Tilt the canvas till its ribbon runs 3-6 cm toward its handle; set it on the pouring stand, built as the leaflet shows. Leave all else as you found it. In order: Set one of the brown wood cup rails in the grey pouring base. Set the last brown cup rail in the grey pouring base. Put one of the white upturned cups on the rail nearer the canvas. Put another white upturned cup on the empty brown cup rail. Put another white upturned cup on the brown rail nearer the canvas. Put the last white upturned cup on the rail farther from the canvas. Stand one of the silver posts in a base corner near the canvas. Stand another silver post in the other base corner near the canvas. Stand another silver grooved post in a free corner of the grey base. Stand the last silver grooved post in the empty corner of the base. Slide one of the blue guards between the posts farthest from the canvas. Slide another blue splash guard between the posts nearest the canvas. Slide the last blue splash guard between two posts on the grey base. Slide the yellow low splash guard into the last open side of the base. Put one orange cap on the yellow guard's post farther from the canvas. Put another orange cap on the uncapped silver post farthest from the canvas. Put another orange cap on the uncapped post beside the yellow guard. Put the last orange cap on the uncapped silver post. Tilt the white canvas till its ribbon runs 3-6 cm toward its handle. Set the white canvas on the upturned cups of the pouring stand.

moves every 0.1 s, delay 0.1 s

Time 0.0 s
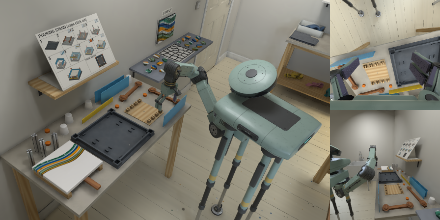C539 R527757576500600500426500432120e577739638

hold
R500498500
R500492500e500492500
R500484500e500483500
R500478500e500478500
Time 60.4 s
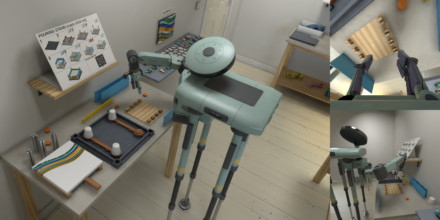C539 R482780646518598503454506588064e559736656

hold
hold
hold
hold
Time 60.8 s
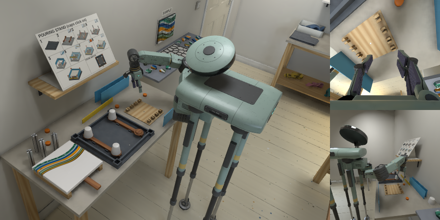C539 R483780648518598503454505588064e560736660

hold
hold
hold
R499502506500499501500
R498504514500497503500
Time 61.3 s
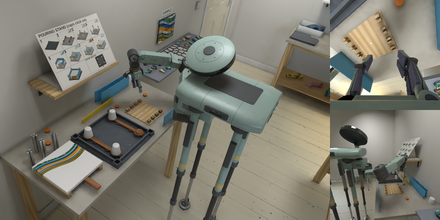C539 R483780648518598503454505588064e560736659

R496507524500494505500e511499498
R495510532501492507500e514499498
R493511541502489508500e511507501
R491509546502487507500e505514504
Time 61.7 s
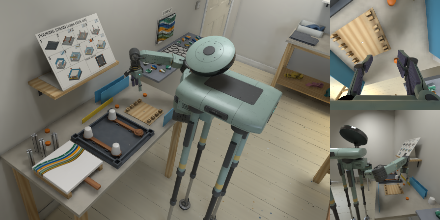C539 R481783658511599505446502584064e563737659

R490505549503486503500
R490501550504487500500
R490499551505487498500
R490498551505486498500
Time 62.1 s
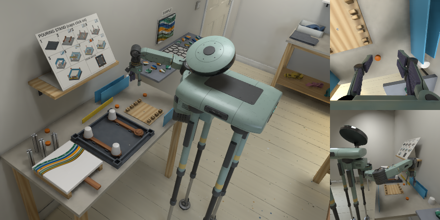C539 R476786679504599509431496572064e562741661

R490499550504486498500
R490501550504487498500
R489506549505486497500
R487512546505486496500
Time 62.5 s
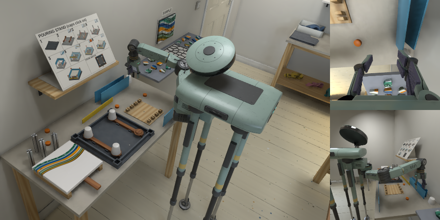C539 R472785701505599515418496556064e552743662

R483518540504486496500
R480523535504487496500
R483525525503490496500
R487523516502493497500
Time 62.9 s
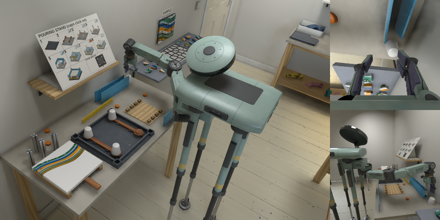C539 R465793719507597522408498538064e538747662

R492518509502496499500
R496514503
R498507501501499500500
hold
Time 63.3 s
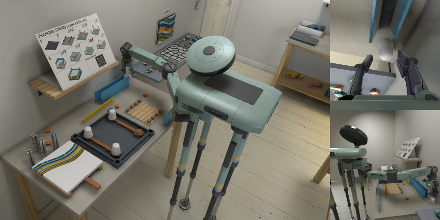C539 R461801723509597524405500532064e532751661

hold
hold
R500504500
R499508500
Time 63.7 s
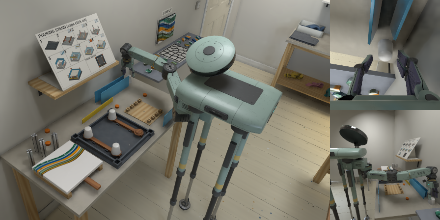C539 R461801723509597525405501531064e532751661

R499513500
R499515499
R500513500
R501508500
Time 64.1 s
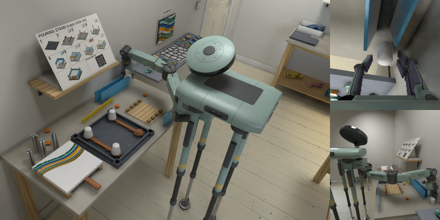C539 R460806723509597525405501531064e532754662

R501504500
hold
hold
R499500500500500501477
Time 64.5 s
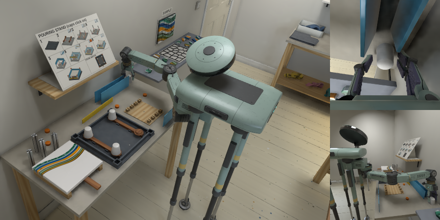C539 R461809723509597525405500531064e533755662

hold
R500500500
hold
hold
hold
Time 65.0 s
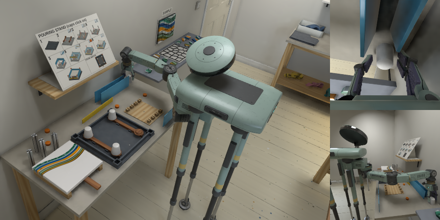C539 R460809723508597525405500531064e533755662

hold
hold
hold
hold
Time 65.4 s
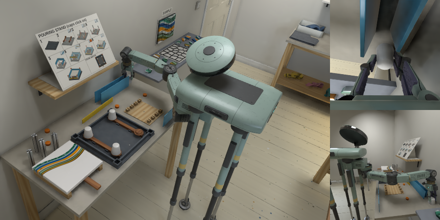C539 R460809723508597525405500531043e533755662

hold
hold
R500494500
R501487500
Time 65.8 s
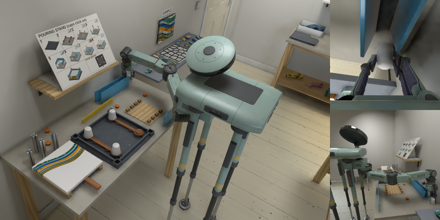C539 R460809723508597525405500531042e533755662

R506481498500501500500
R514479496500502500500
R525481490500505500500
R534485483500507500500
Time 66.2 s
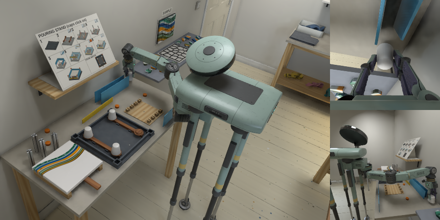C539 R465800722508597525406499534042e536751662

R535488474499508500500
R532492465499509500500
R523494457499509500500e535494497
R516496451499509500500e526496497
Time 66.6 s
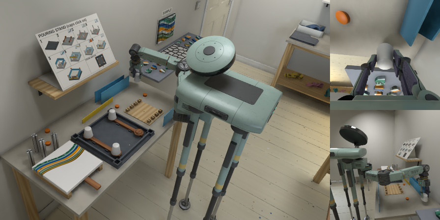C539 R479796710511597524411499545042e555746663

R510497447499508499500
R507498445499508499500
R504498447499508499500
R502498446499507500500
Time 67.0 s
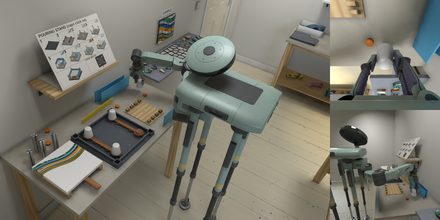C539 R484794687514596523417499555042e564743661

R502499445498507500500
R502499446498508500500
R501499445499508499500
R500499446499507499500
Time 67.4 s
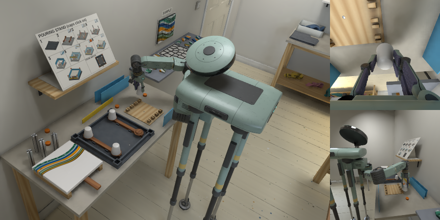C539 R486794663516597520423499564042e566740660

R500499446499507500500
R500498444499507500500
R500498446499507500500
R500499446499508499500
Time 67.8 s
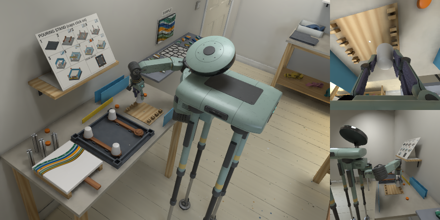C539 R487793640518597519430499572042e562735659

R500498445499508499500
R500498446499507500500
R500497445499507500500e471490496
R500497446499507500500e465502500
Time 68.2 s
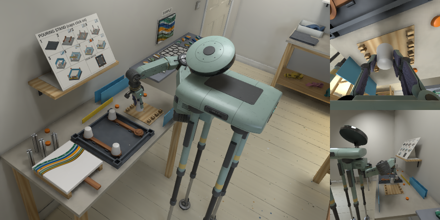C539 R488792616520596517439499579042e552729657

R500497446498507500500e461504498
R501497445498507500500e456506496
R501497446499507500500e454504492
R500499450499507500500e454507490
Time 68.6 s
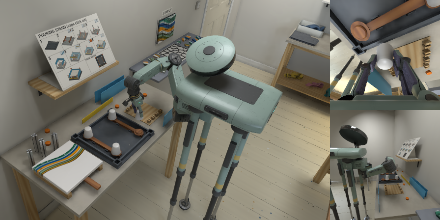C539 R489791593522597514447499585042e535729655

R500502456499506500500e459505488
R500505465499505500500e469499487
R500507479e480502492
R500508488499502500500e486509498
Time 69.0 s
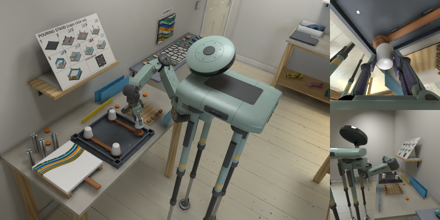C539 R489792576523597513454499589042e518730649

R500506495
hold
hold
R500504500
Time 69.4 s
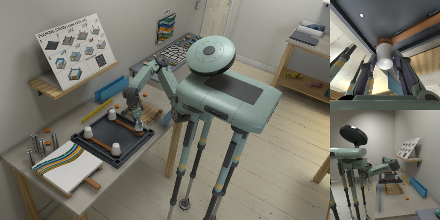C539 R490794574523597512455500589042e514732648

R500509500499500500500
R500510500
R501509500
R500507500
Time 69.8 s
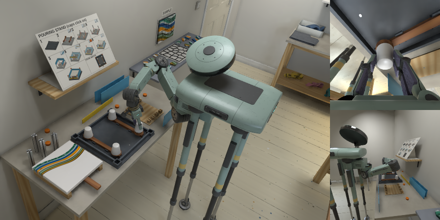C539 R490798574523597511455501589042e514734649

R500506500
R500506500
R500506500
R500504500
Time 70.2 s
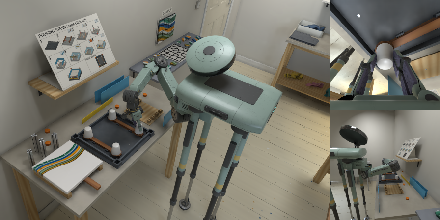C539 R490800574523597511455501589042e513735649

hold
hold
R500500500500500500521
hold
hold
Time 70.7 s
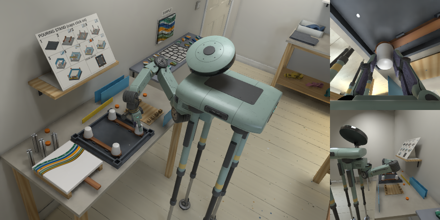C539 R490801574523597511455501589043e513735649

hold
hold
hold
R500499500
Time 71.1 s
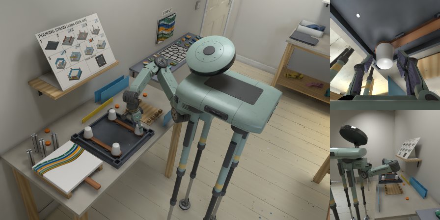C539 R490801574523597511455501589064e513735649

R500494500
R500488499
R500481499
R497477500500500501479
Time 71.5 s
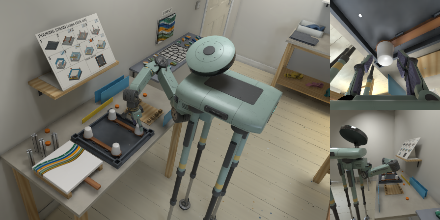C539 R490797574523597511455501589064e514734649

R490479497500502502500
R481485492502504504500e489492490
R469490488503507506500e475502487
R458494484503509508500e469502483
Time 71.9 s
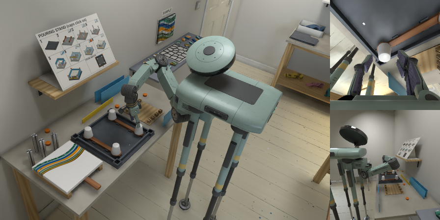C539 R484789571519598512459497591064e513730646

R452496481503511510500e470496478
R451497480504511512500e468502477
R451497480503511512500e470503477
R450497480502512512500e475496475
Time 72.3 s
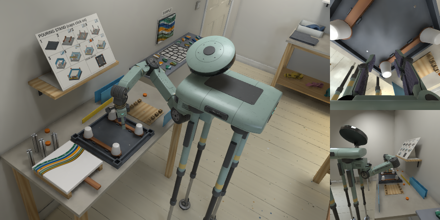C539 R464787563507599514475488596046e499731637

R449496480502512513500e478494473
R451496480502511512500e475506476
R451495480501511512500e475508475
R451496481500511512500
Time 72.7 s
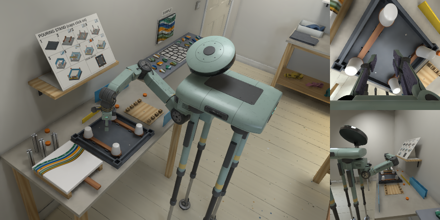C539 R442785553493598516495483598043e488731625

R450496480500511513500
R449495480500511513500
R451495480500511513500
R450495480499511513500e484503469
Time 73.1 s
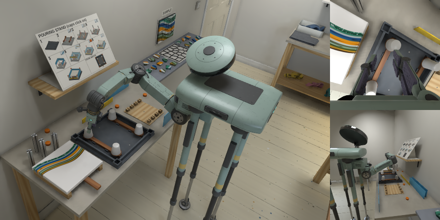C539 R421783544480596518515484598043e480731612

R450494479498511513500e481514470
R451494480498511513500e482515469
R452494480498510513500e486509466
R455493481498509513500
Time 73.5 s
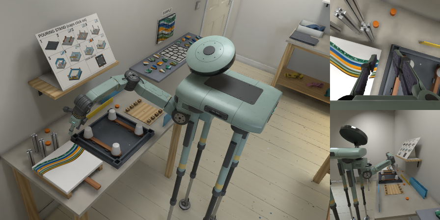C539 R399781535466592520533491594043e472735598

R461496485498508511500
R468501490499506508500
R477506495499503506500
R487507499499501504500
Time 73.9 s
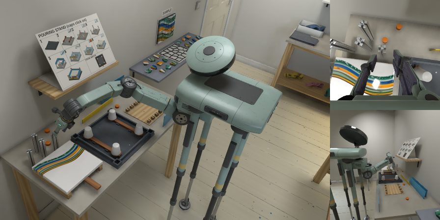C539 R384780528457588522544498590043e469737584

R495505501
hold
hold
hold
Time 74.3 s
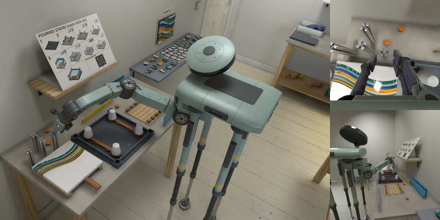C539 R382782528455587522544500590043e468739583

R498504501
R495509501
R492516503
R491519504
R491518505
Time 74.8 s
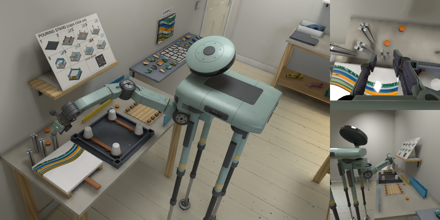C539 R380785529455587522544500590043e467741583

R492515504
R494512504
R496509503
R498504502
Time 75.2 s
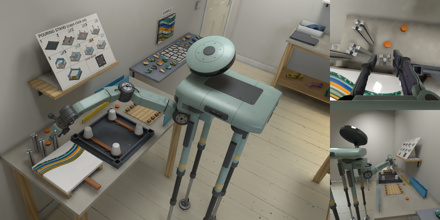C539 R377792531455587522544500590043e466745583

hold
R500500500500500500473
hold
hold
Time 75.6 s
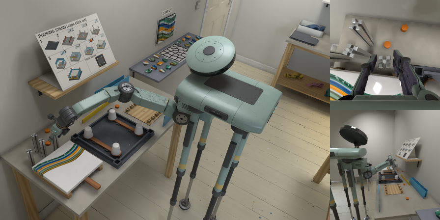C539 R376793531455587522544500590042e466745583

hold
hold
hold
hold
